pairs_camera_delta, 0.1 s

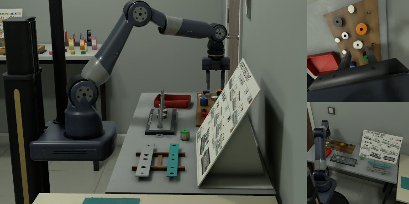R 255 -65 2110, 1 96 26, 100 1 -7, 45. Base. Camera 570, -2 -96 -27

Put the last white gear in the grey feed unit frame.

position x=+5 y=+0 z=+6 rotation rx=+0.2 ry=+0.0 rz=-0.3 | base forward=+0 left=+0 turn_left=+0.0
